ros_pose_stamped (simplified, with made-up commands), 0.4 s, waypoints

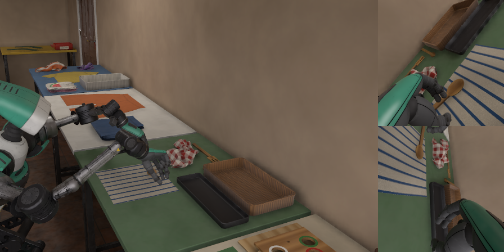R 741 -186 125, 47 -18 -87, 36 93 0, 28, tips 15 25 124, 24 69 125, 6 69 125, -10 40 66, -22 39 60. L 621 123 93, 0 0 -100, -100 -6 0, 28, tips 15 -25 124, 24 -68 125, 7 -68 125, -10 -40 66, -21 -39 60. Base. Camera 765 -1426 768, 5 94 -33, 100 -5 3
right_pose: {position: {x: 0.7415, y: -0.1863, z: 0.1252}, orientation: {x: 0.178, y: 0.950, z: -0.046, w: 0.254}}
right_gripper: {position: 0.0283}
right_thumb: {thumb_x: 0.0153, thumb_y: 0.0254, thumb_z: 0.1241}
right_index: {index_x: 0.0235, index_y: 0.0686, index_z: 0.1252}
right_middle: {middle_x: 0.0059, middle_y: 0.0687, middle_z: 0.1251}
right_ring: {ring_x: -0.0099, ring_y: 0.0402, ring_z: 0.0662}
right_little: {little_x: -0.0215, little_y: 0.0393, little_z: 0.0598}
left_pose: {position: {x: 0.6214, y: 0.1228, z: 0.0928}, orientation: {x: 0.726, y: -0.687, z: -0.002, w: 0.001}}
left_gripper: {position: 0.0281}
left_thumb: {thumb_x: 0.0151, thumb_y: -0.0250, thumb_z: 0.1243}
left_index: {index_x: 0.0240, index_y: -0.0683, index_z: 0.1253}
left_middle: {middle_x: 0.0066, middle_y: -0.0679, middle_z: 0.1252}
left_ring: {ring_x: -0.0096, ring_y: -0.0402, ring_z: 0.0662}
left_little: {little_x: -0.0212, little_y: -0.0388, little_z: 0.0596}
base: {forward: 0.0000, left: 0.0000, turn_left: 0.000}

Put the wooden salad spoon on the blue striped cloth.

right_pose: {position: {x: 0.7414, y: -0.1862, z: 0.1252}, orientation: {x: 0.178, y: 0.950, z: -0.046, w: 0.254}}
right_thumb: {thumb_x: 0.0152, thumb_y: 0.0256, thumb_z: 0.1241}
right_middle: {middle_x: 0.0064, middle_y: 0.0684, middle_z: 0.1251}
right_ring: {ring_x: -0.0100, ring_y: 0.0403, ring_z: 0.0668}
right_little: {little_x: -0.0213, little_y: 0.0393, little_z: 0.0601}
left_pose: {position: {x: 0.6582, y: 0.2323, z: 0.0538}, orientation: {x: 0.782, y: -0.624, z: -0.003, w: 0.004}}
left_gripper: {position: 0.0325}
left_thumb: {thumb_x: 0.0151, thumb_y: -0.0230, thumb_z: 0.1243}
left_index: {index_x: 0.0240, index_y: -0.0703, index_z: 0.1253}
left_middle: {middle_x: 0.0066, middle_y: -0.0709, middle_z: 0.1252}
left_ring: {ring_x: -0.0097, ring_y: -0.0402, ring_z: 0.0662}
left_little: {little_x: -0.0207, little_y: -0.0389, little_z: 0.0591}
